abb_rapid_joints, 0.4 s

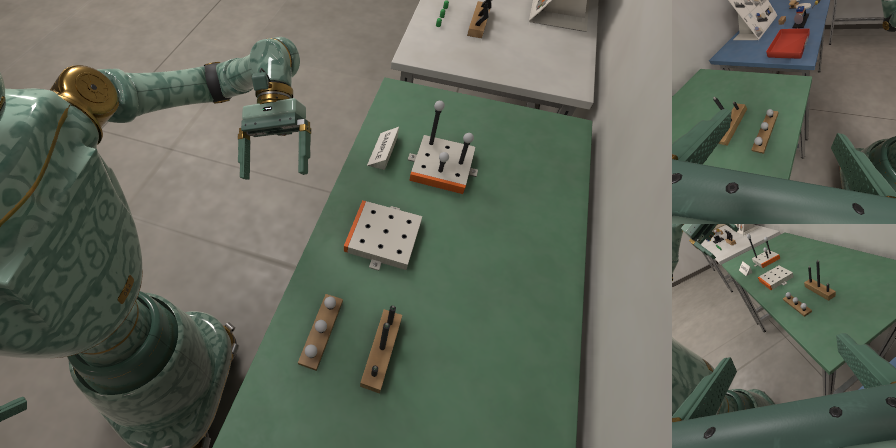R joints 1 43 67 143 -102 124 -54, 278 -316 297, 52 70 -49, 80 -60 -3, 110. L joints 51 52 -18 115 -97 92 -80, 453 177 287, 14 -86 -48, -95 2 -31, 110. Torso joints 304. Base. Camera 669 -350 907, -11 56 -82, 99 17 -1
T_ROB_R: MoveAbsJ [1.1,42.6,66.8,142.8,-102.4,124.4,-54.4], vmax, fine, tool0;
T_ROB_R: g_MoveTo 110.0;
T_ROB_L: MoveAbsJ [51.2,52.4,-17.7,115.2,-96.6,92.1,-80.3], vmax, fine, tool0;
T_ROB_L: g_MoveTo 110.0;
Set_torso [304.4];
Set_base [0.0,0.0,0.0];

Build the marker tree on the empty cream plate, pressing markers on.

T_ROB_R: MoveAbsJ [1.0,42.6,66.8,142.7,-102.5,124.4,-54.5], vmax, fine, tool0;
T_ROB_L: MoveAbsJ [51.2,51.4,-18.5,115.5,-98.3,90.8,-77.7], vmax, fine, tool0;
T_ROB_L: g_MoveTo 106.0;
Set_base [0.1,0.1,0.0];
